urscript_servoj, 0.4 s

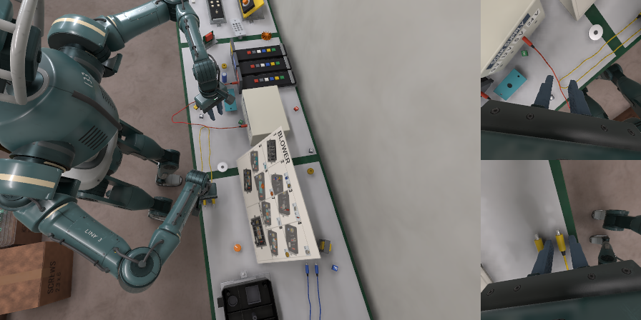R joints 80 32 -113 104 71 -72 156, 400 -145 13, 2 -13 -99, -98 -20 1, 27. L joints 87 48 -89 116 84 -82 25, 426 155 183, 11 -9 -99, -69 -72 -1, 28. Torso joints 429. Base. Camera 526 -312 948, 1 35 -94, 100 7 3
servoj([1.3970, 0.5563, -1.9675, 1.8070, 1.2438, -1.2641, 2.7229]) # right
rq_move(191) # right
servoj([1.5150, 0.8351, -1.5569, 2.0207, 1.4597, -1.4346, 0.4297]) # left
rq_move(191) # left
set_torso([0.429])
set_base([0.000, 0.000, 0.0000])

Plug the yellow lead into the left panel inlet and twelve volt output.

servoj([1.3952, 0.5625, -1.9681, 1.8143, 1.2343, -1.2565, 2.7277]) # right
rq_move(254) # right
set_base([0.000, 0.000, 0.0001])
